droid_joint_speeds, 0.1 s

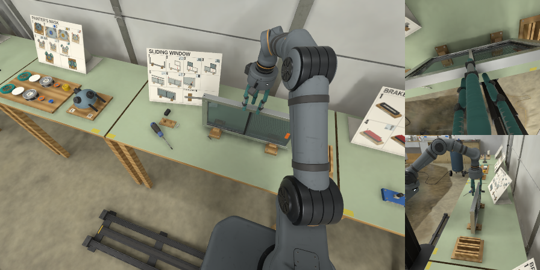R joints -6 -16 46 69 -21 76 -30, 639 194 246, 0 1 -100, 51 -86 -1, 53. Torso joints 876. Base. Camera 8 194 879, 54 20 -82, 34 -94 0

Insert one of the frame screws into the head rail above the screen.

[0.06, -0.33, -0.61, 0.85, 0.08, -0.35, 0.02, 0.83, 0.000, 0.000, 0.000, 0.00]
